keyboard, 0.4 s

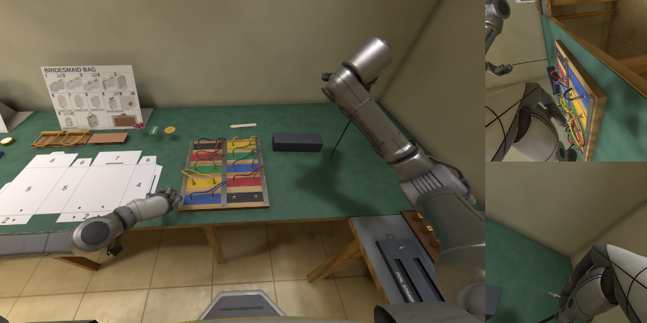R 372 347 563, 26 96 7, 46 -19 87, 0, tips 18 43 123, 19 58 124, 7 48 68, -11 47 61. L -261 548 336, -12 49 87, -99 0 -14, 23, tips 15 -23 123, 17 -78 124, 7 -47 80, -11 -44 71. Base. Head -2 49. Camera 629, 0 75 66, 100 0 0

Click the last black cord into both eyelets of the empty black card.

R> a54 r56 s10 k1 q15 l6
